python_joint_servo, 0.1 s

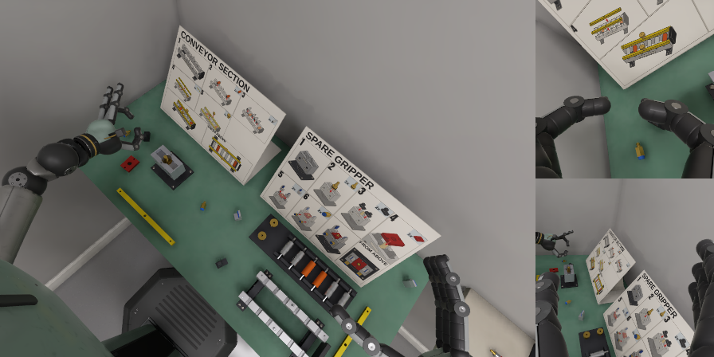R joints -15 45 45 130 -66 37 135, 416 -261 496, 43 90 -7, 87 -39 29, 126, tips 0 -75 145, 23 74 147, 0 74 147, -23 74 147. L joints -30 -4 37 121 -33 -25 56, 433 425 155, 87 14 -46, -26 -68 -68, 24, tips 0 21 129, 23 -102 129, 0 -20 131, -23 -103 129. Torso joints 923. Base. Camera 283 -101 888, 35 16 -92, 64 -76 11
right.servo_j([-0.260, 0.786, 0.794, 2.261, -1.153, 0.640, 2.363])
right.gripper.move(0.126)
right.move_thumb(0.000, -0.075, 0.145)
right.move_index(0.023, 0.074, 0.147)
right.move_middle(0.000, 0.074, 0.147)
right.move_ring(-0.023, 0.074, 0.147)
left.servo_j([-0.518, -0.071, 0.647, 2.120, -0.569, -0.433, 0.981])
left.gripper.move(0.024)
left.move_thumb(0.000, 0.021, 0.129)
left.move_index(0.023, -0.102, 0.129)
left.move_middle(0.000, -0.020, 0.131)
left.move_ring(-0.023, -0.103, 0.129)
torso.move(0.923)
base.move(0.000, 0.000, 0.000)

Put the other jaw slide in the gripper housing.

right.servo_j([-0.259, 0.786, 0.792, 2.261, -1.152, 0.638, 2.364])
left.servo_j([-0.572, 0.076, 0.699, 2.179, -0.851, -0.422, 1.395])
left.move_thumb(0.000, 0.022, 0.129)
left.move_index(0.023, -0.102, 0.130)
left.move_middle(0.000, -0.021, 0.131)
